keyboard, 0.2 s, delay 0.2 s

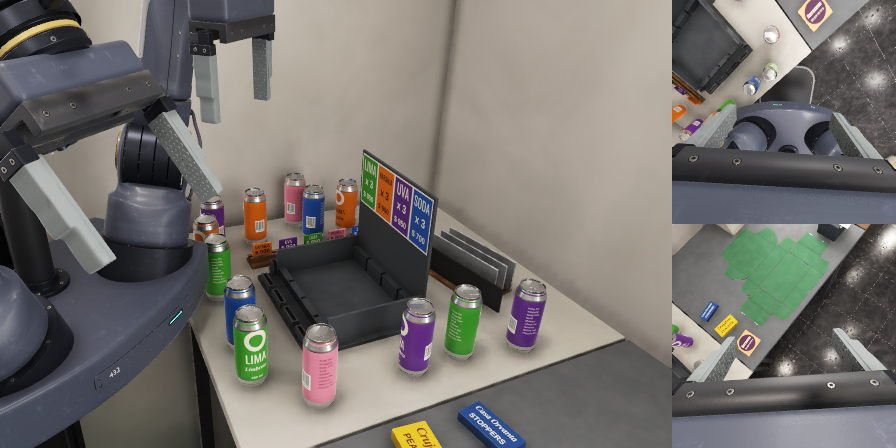R -122 174 354, 57 79 -23, -38 0 -92, 110. L -110 167 652, 0 100 0, -36 0 -93, 110. Base. Camera 1467, 2 45 89, 100 -4 0

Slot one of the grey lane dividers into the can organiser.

L> d30 f18 w31 k1 e1 l1 x61
